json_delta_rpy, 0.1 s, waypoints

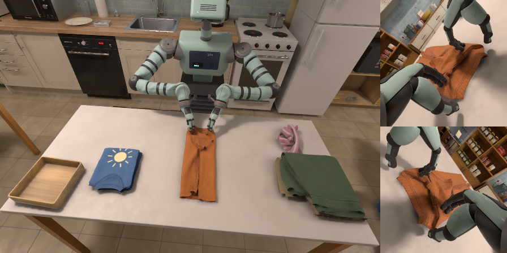R 515 -54 851, 8 3 -100, 92 37 8, 45, tips 12 10 105, 17 68 105, 3 68 105. L 505 67 853, 8 -3 -100, -94 34 -9, 45, tips 12 -11 105, 18 -68 105, 4 -68 105. Base. Camera 1299 -9 1610, -72 -4 -70, -8 100 2

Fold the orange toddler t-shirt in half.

{"right": {"position": {"x": 1.6, "y": 0.2, "z": -9.9}, "rotation": {"roll": 0.0, "pitch": 0.1, "yaw": 0.2}, "thumb": {"thumb_x": 0.1, "thumb_y": 0.5, "thumb_z": 0.0}, "index": {"index_x": -0.1, "index_y": -0.6, "index_z": 0.0}, "middle": {"middle_x": 0.0, "middle_y": -0.8, "middle_z": 0.0}}, "left": {"position": {"x": 0.6, "y": 1.8, "z": -10.9}, "rotation": {"roll": -0.1, "pitch": -0.3, "yaw": -0.3}, "thumb": {"thumb_x": 0.0, "thumb_y": 0.2, "thumb_z": 0.0}, "index": {"index_x": -0.1, "index_y": 0.6, "index_z": 0.0}, "middle": {"middle_x": 0.0, "middle_y": -0.1, "middle_z": 0.0}}, "base": {"forward": -0.9, "left": 0.0, "turn_left": 0.0}}
